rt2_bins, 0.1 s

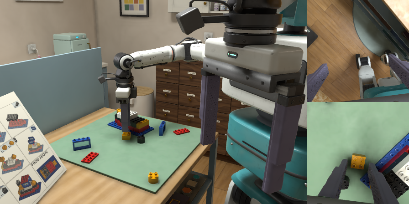R 278 -531 903, 0 0 -100, -47 -88 0, 44. L 339 155 1145, 0 0 -100, 0 -100 0, 128. Base. Camera 599 431 1354, -39 -86 -33, -91 42 0

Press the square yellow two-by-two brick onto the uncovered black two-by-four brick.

0 128 128 128 128 128 128 167 128 128 128 128 128 128 0 128 128 128
